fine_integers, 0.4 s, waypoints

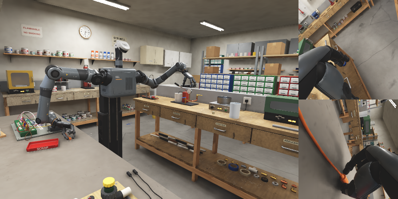R 97 -447 17, 69 -6 -72, 29 94 19, 8, tips 15 30 123, 25 64 125, 6 44 75, -13 41 67. L 332 636 358, 0 0 -100, -100 0 0, 96, tips 17 13 122, 29 -106 123, 6 -107 125, -18 -107 121. Base. Camera 1331 -830 503, -72 67 -17, 68 73 2
9678,-44686,1681,4404,23427,929,787,1519,2956,12299,2506,6410,12461,560,4377,7466,-1313,4051,6652,33212,63584,35786,22211,-22215,9,9600,1684,1264,12196,2906,-10597,12349,560,-10689,12459,-1799,-10703,12099,0,0,0

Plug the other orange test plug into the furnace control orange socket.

9753,-44595,967,4394,23427,898,6,1698,3494,12331,2486,5799,12473,560,4397,7486,-1323,4018,6632,33235,63555,35787,22211,-22215,4,9600,1684,1264,12196,2906,-10597,12349,560,-10689,12459,-1799,-10703,12099,0,0,0
